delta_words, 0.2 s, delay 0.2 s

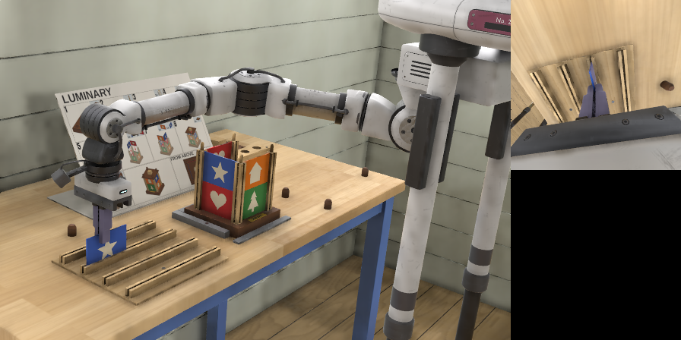R -252 598 1258, 0 100 -1, -79 0 61, 2. Base. Camera 1509, 2 33 94, 100 -7 0

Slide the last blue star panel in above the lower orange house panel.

R up 25 ccw 1 close 2 B500500500
